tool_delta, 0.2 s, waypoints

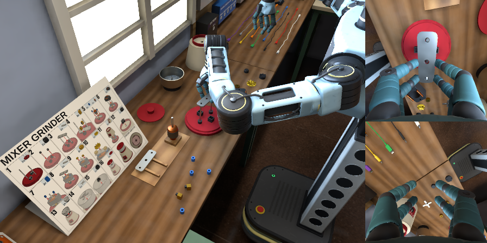R 382 614 1255, 0 100 0, 44 0 -90, 36, tips 19 -26 131, 19 26 131, -19 26 131, -19 -26 131. L 106 688 838, 0 100 0, -78 -1 62, 26, tips 18 22 131, 19 -20 130, -19 -20 130, -19 21 131. Base. Camera 815, 0 70 71, 100 0 0

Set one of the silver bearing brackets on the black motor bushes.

R500500500500500500501t500500500i500500500m500500500r500500500 L500501507500500500485t500484495i499527488m500528486r500471486 B500500500
